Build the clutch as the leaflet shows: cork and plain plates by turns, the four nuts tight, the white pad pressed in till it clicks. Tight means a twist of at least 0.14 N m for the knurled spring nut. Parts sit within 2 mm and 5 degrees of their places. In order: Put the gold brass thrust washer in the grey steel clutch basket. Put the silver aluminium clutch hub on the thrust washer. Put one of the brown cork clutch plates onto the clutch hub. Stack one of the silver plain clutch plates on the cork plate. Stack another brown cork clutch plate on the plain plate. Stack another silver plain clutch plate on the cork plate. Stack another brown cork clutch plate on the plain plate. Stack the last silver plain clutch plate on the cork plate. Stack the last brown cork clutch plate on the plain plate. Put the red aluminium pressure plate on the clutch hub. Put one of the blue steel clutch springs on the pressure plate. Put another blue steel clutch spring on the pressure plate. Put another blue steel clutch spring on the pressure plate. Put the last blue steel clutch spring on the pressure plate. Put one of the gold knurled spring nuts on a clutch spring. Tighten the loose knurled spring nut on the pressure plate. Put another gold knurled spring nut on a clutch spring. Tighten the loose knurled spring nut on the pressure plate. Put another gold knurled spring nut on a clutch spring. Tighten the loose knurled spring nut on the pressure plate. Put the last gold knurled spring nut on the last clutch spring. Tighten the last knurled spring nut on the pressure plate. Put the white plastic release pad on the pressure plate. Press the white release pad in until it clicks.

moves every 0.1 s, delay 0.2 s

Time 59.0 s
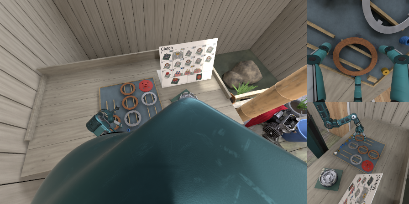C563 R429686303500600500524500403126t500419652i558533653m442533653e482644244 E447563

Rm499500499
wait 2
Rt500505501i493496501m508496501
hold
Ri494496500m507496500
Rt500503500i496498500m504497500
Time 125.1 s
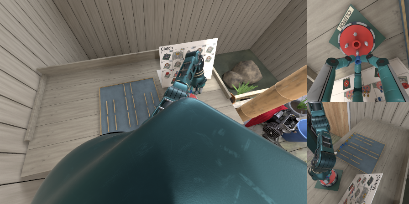C563 R561662352500600500428500570014t500485652i514508652m488507652e520603305 E447563

R501511498
R501513498
R500513499
R499512500
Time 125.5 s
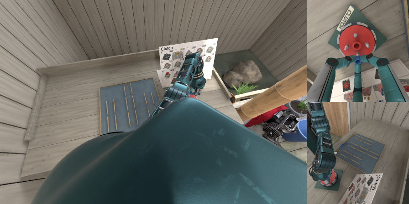C563 R561665351500600500428500569014t500485652i514508652m488507652e520604304 E447563

R500510500
R500506500
hold
hold
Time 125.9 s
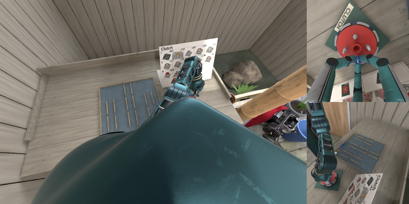C563 R561670351500600500428500569014t500485652i514508652m488507652e520603305 E447563

hold
Rt500503499i497497498m504497498
Rt500500501i499500500m501500500
Rt500499500i501500500m499500500
Rt500498500i501501500m499501500
Rt500498499i502501499m498501499
